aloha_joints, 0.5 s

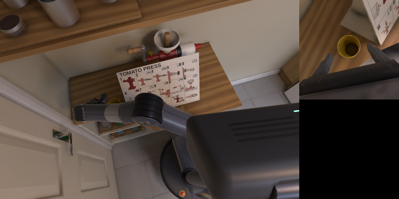R joints -65 59 53 -33 82 -61, 400 455 99, 40 -40 -82, -70 -71 0, 92. Torso joints 570. Base. Camera -21 281 974, 41 -4 -91, -25 -97 -7
[-1.140, 1.031, 0.926, -0.568, 1.440, -1.069, 0.84, 0.570, 0.000, 0.000, 0.000]

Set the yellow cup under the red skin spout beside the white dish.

[-1.103, 1.062, 0.975, -0.586, 1.357, -1.054, 0.84, 0.570, 0.000, 0.000, 0.000]
